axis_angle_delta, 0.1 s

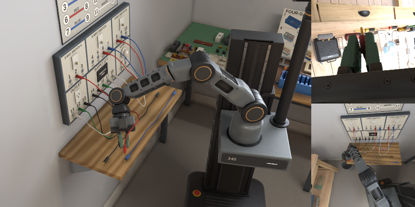R 338 -487 168, 72 24 -65, -31 95 2, 11. Base. Camera 1388 -236 1213, -78 -10 -62, -15 99 3

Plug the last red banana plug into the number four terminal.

position: 1.1 1.1 2.2; rotation: 0.61 -0.78 0.13 0.2; gripper: 0.0
base: 0.0 0.0 0.0
